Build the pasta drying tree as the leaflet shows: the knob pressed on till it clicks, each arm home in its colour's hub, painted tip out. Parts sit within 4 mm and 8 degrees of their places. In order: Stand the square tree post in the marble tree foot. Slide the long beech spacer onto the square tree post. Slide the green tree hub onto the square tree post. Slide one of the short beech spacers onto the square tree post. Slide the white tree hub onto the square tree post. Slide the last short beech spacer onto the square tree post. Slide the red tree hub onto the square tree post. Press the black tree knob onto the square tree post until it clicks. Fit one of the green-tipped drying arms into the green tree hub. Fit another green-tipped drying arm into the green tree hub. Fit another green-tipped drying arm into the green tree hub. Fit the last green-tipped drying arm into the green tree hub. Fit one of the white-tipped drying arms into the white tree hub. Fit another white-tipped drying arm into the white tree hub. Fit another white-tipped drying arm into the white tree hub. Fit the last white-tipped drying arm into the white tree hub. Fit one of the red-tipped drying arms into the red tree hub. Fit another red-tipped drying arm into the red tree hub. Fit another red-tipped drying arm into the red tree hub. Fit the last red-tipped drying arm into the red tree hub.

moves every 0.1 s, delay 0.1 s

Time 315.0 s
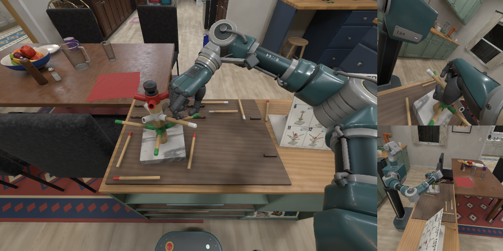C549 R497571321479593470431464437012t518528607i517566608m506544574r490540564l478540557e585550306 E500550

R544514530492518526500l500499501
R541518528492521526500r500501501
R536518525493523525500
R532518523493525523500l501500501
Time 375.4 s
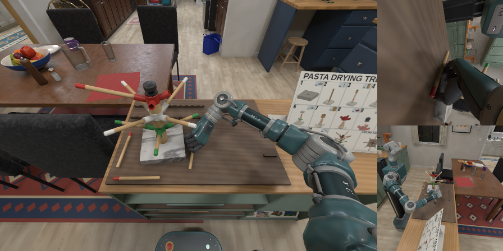C549 R499628337433573512483501401012t517528606i518566607m506544574r490540566l479539559e587587297 E500550

R511499497
R511500497
R511500497
R511500497
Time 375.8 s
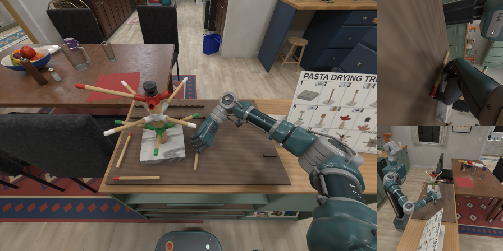C549 R504628336433573512483501402012t517528606i518566607m506544574r490540566l479539559e590586294 E500550

R510499497
R506495498
R501489499
R500481500
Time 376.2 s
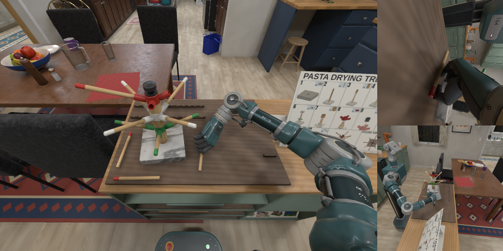C549 R507627335433573512483501401012t517528606i518566607m506544574r490540566l479539559e592585292 E500550

R502477499
R502483499
R501493498
R499499499
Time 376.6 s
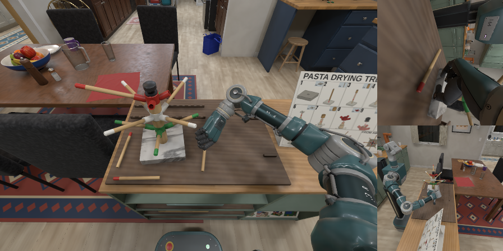C549 R508620335433573512483501401012t517528606i518566607m506544574r490540566l479539559e594582293 E500550

hold
hold
hold
R501499499499501499500
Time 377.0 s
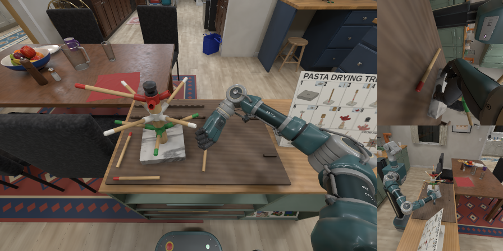C549 R508620335433573512483501401012t517528606i518566607m506544574r490540566l479539559e594582293 E500550

R508494498493509496500
R515489497487518491500
R518486496483524488500e518484489
R517487496482526487500
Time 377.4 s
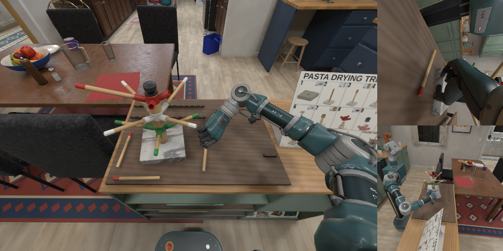C549 R512618335441580513467491406012t517528606i518566607m506544574r490540566l479539559e596581291 E500550

R515488497481527486500
R514489497481527486500
R513490497481527486500
R512491497481527486500
